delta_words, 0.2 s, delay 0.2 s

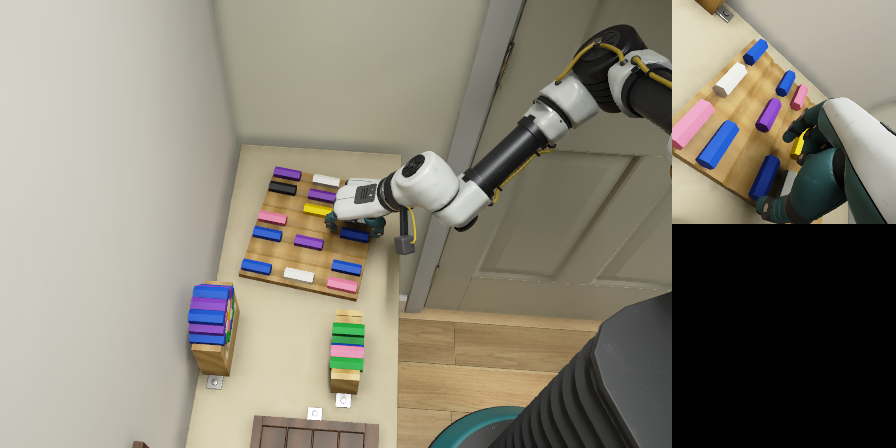R 54 972 600, 1 99 14, -98 -1 18, 42, tips 15 8 125, 15 85 125, 6 44 74, -10 40 66, -21 39 60. Camera 1040, 2 85 53, 100 -2 0

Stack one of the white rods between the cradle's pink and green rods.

R right 11 down 11 away 48 tipnear 2 cw 2t500500500i500500500m500500500r500500500l500500499
